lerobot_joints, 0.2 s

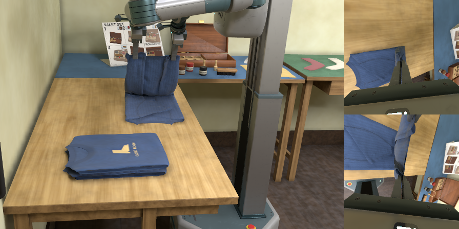R joints 91 3 -114 134 94 -95 131, 309 -107 252, 0 -50 -87, 0 -87 50, 4. L joints 81 16 -95 111 77 -63 -85, 492 -111 253, 0 -39 -92, -1 -92 39, 4. Torso joints 878. Base. Camera 609 1775 710, -15 -92 -37, -99 14 5
{"right_j1.pos": 90.8, "right_j2.pos": 2.8, "right_j3.pos": -113.6, "right_j4.pos": 133.6, "right_j5.pos": 94.1, "right_j6.pos": -95.1, "right_j7.pos": 131.3, "right_grip.pos": 3, "left_j1.pos": 81.0, "left_j2.pos": 16.2, "left_j3.pos": -95.4, "left_j4.pos": 110.5, "left_j5.pos": 76.6, "left_j6.pos": -62.6, "left_j7.pos": -84.6, "left_grip.pos": 3, "t1.pos": 877.9, "forward.pos": 0.0, "left.pos": 0.0, "turn_left.pos": 0.0}

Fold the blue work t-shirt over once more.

{"right_j1.pos": 89.7, "right_j2.pos": -1.5, "right_j3.pos": -112.9, "right_j4.pos": 128.5, "right_j5.pos": 95.0, "right_j6.pos": -95.3, "right_j7.pos": 130.5, "right_grip.pos": 0, "left_j1.pos": 79.5, "left_j2.pos": 22.4, "left_j3.pos": -95.4, "left_j4.pos": 114.0, "left_j5.pos": 75.5, "left_j6.pos": -60.2, "left_j7.pos": -86.9, "left_grip.pos": 0, "t1.pos": 877.9, "forward.pos": 0.0, "left.pos": 0.2, "turn_left.pos": 0.0}
